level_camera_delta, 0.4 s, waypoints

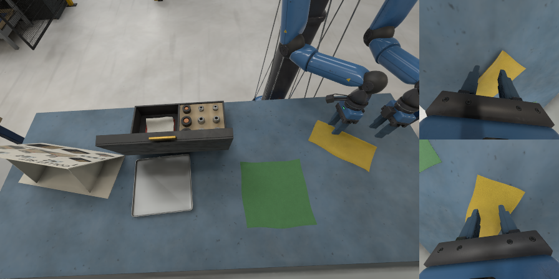R 503 711 416, -8 98 -18, 8 19 98, 42. L 671 711 397, -13 97 -19, -10 -21 -97, 42. Base. Camera 788, -3 89 46, 100 4 0

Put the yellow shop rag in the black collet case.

R500493463514461497508 L484493512514462502508 B500500500
